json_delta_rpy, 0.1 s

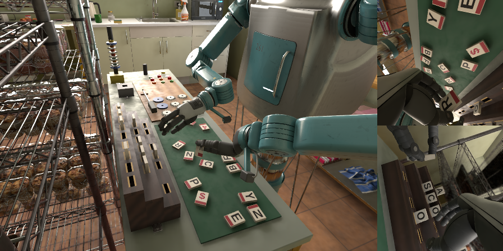R 453 4 117, 63 -18 -75, 72 49 49, 38, tips 15 20 125, 21 74 126, 4 73 125. L 392 142 144, 69 -68 -24, 63 40 67, 28, tips 14 -23 125, 21 -67 126, 4 -66 126. Base. Camera 597 563 501, -30 -79 -53, -94 33 3

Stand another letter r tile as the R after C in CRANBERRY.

{"right": {"position": {"x": -5.0, "y": -0.2, "z": -3.7}, "rotation": {"roll": 1.8, "pitch": 2.5, "yaw": -2.6}}, "left": {"position": {"x": 11.1, "y": 0.0, "z": 3.6}, "rotation": {"roll": -2.8, "pitch": 0.0, "yaw": 2.7}, "grip": 0.14}}
